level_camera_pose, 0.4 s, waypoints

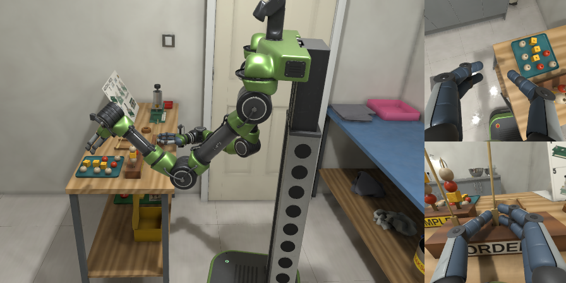R -252 841 1804, -100 0 -6, -6 0 100, 8, tips 0 -13 146, 12 12 147, -12 12 147. L -446 675 1352, -55 82 17, 31 0 95, 42, tips 0 30 145, 12 -29 147, -12 -29 147. Base. Camera 904, 2 42 91, 100 -4 0
R437710701400500494494500600008t500500500i500500500m500500500 L388669588445582517531500595042t500500500i500500500m500500500 B500500500

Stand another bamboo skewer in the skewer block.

R437710701400500494494500600016t500495500i500505500m500505500 Lt500500501i500499500m500499500
